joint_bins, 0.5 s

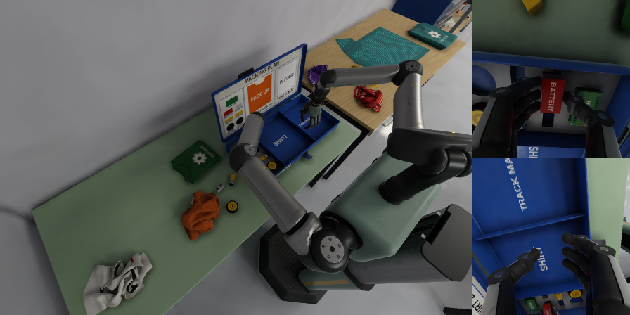R joints 124 51 -130 106 -73 17 -33, 509 -338 150, -1 0 -100, -99 13 1, 34, tips 0 -27 145, 23 25 147, 0 25 147, -23 25 147. L joints 99 4 -118 70 -67 17 -21, 599 23 49, 0 0 -100, 100 3 0, 30, tips 0 25 145, 23 -22 147, 0 -22 147, -23 -22 146. Torso joints 702. Base. Camera 170 489 1053, 39 -35 -85, -64 -77 3

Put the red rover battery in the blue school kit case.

128 128 128 128 128 128 128 68 128 128 128 128 128 128 128 128 128 128 128 128 125 127 127 126 130 127 127 30 128 128 128 128 128 128 128 128 128 128 128 128 128 128 128 128
